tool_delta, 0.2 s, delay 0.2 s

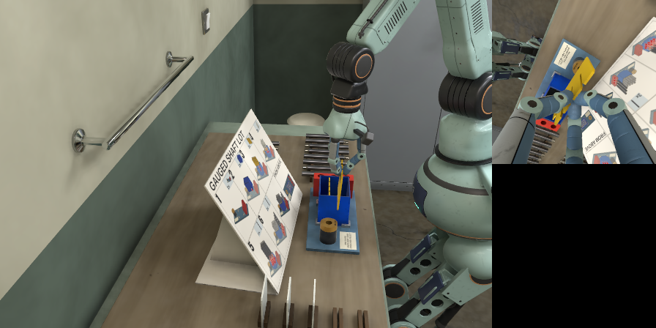R 206 526 942, -1 100 -1, -99 -1 16, 0, tips 0 -9 147, 6 5 146, -6 4 146. Base. Camera 750, -1 47 88, 100 3 0

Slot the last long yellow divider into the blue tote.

R402498496501499499501t500513493i486489489m514490490 B500500500
